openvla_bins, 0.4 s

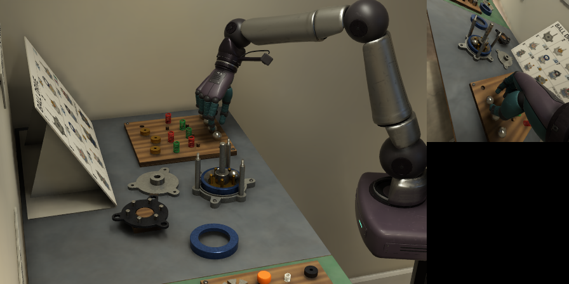R 10 -49 1756, -3 88 47, -55 38 -74, 17, tips 15 24 124, 15 69 125, 7 43 74, -10 41 66, -22 39 59. Base. Camera 844, 3 -88 -48

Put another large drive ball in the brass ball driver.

128 130 129 128 128 128 45 128 127 128 128 129 128 128 128 128 128 128 128 128 128 128 128 128 128
